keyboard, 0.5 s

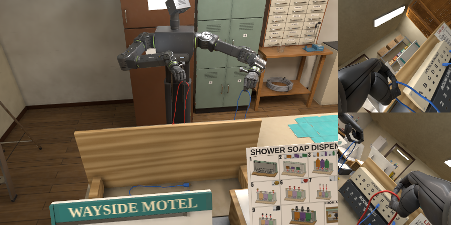R 56 624 1238, 20 82 -53, 29 -57 -77, 0, tips 14 35 90, 16 41 91, 5 38 53, -8 36 47, -18 35 43. L 360 625 1131, -27 82 -50, 38 57 73, 0, tips 15 -35 88, 17 -40 90, 5 -38 53, -9 -36 47, -18 -35 43. Base. Camera 1019, -2 54 84, 100 4 0

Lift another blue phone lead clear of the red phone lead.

R> a27 f6 s35 k2 e3 l1 L> a9 f7 s44 k1 q1 j1 thumb 0 -1 1 index 0 1 0
